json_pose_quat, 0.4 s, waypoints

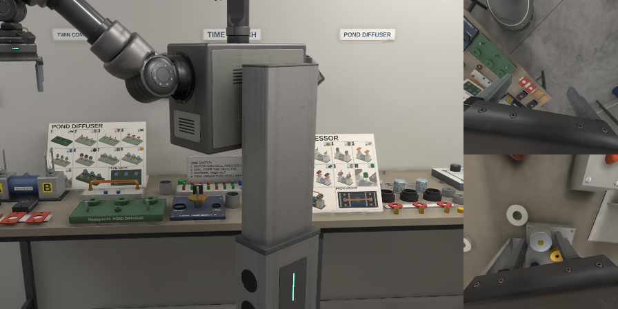R 420 -451 42, 0 0 -100, -95 31 0, 56. L 417 477 480, 0 0 -100, 0 100 0, 110. Base. Camera -899 822 587, 74 -63 -23, -64 -77 0
{"right": {"position": [0.420, -0.451, 0.042], "rotation": [0.001, 0.587, -0.810, 0.000], "gripper": 0.056}, "left": {"position": [0.417, 0.477, 0.480], "rotation": [0.000, 0.000, -1.000, 0.000], "gripper": 0.110}, "base": [0.000, 0.000, 0.000]}

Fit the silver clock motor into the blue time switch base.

{"right": {"rotation": [0.001, 0.586, -0.810, 0.000], "gripper": 0.031}}
